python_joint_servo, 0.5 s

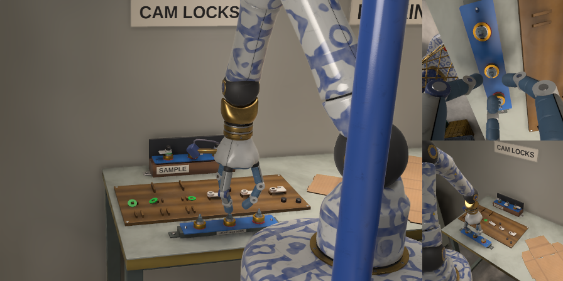R joints -22 26 -26 129 23 29 39, 409 -5 57, 0 0 -100, 47 -88 0, 32, tips 0 -24 146, 21 12 146, -21 12 146. Torso joints 532. Base. Camera -553 733 621, 77 -54 -33, -56 -83 3
arm.servo_j([-0.382, 0.448, -0.453, 2.254, 0.405, 0.512, 0.689])
arm.gripper.move(0.032)
arm.move_thumb(0.000, -0.024, 0.146)
arm.move_index(0.021, 0.012, 0.146)
arm.move_middle(-0.021, 0.012, 0.146)
torso.move(0.532)
base.move(0.000, 0.000, 0.000)

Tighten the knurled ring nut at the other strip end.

arm.servo_j([-0.038, 0.400, -0.155, 2.282, 0.142, 0.467, -0.312])
arm.gripper.move(0.033)
arm.move_thumb(0.000, -0.025, 0.147)
arm.move_index(0.020, 0.012, 0.146)
